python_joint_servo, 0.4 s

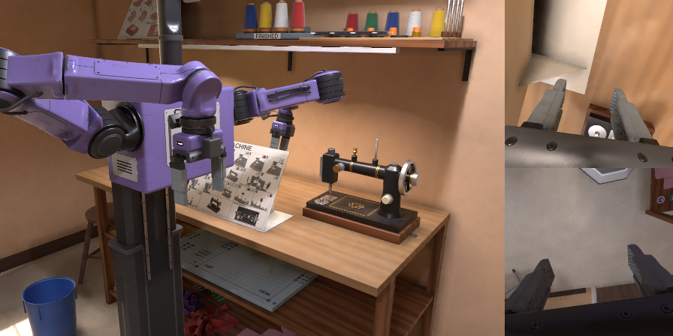R joints 151 58 49 129 -28 -101 89, 368 -211 1154, 0 0 -100, 0 100 0, 94. L joints 106 24 -89 128 97 -93 -118, 27 530 1025, -7 -22 -97, -5 98 -22, 57. Torso joints 825. Base. Camera 954 -767 1445, -60 74 -29, 78 63 1
right.servo_j([2.640, 1.020, 0.853, 2.257, -0.483, -1.770, 1.561])
right.gripper.move(0.094)
left.servo_j([1.854, 0.428, -1.557, 2.230, 1.699, -1.628, -2.055])
left.gripper.move(0.057)
torso.move(0.825)
base.move(0.000, 0.000, 0.000)

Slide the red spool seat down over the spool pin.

right.servo_j([2.638, 1.020, 0.852, 2.259, -0.488, -1.768, 1.562])
left.servo_j([1.771, 0.952, -1.503, 1.925, 1.662, -1.552, -1.749])
torso.move(0.826)
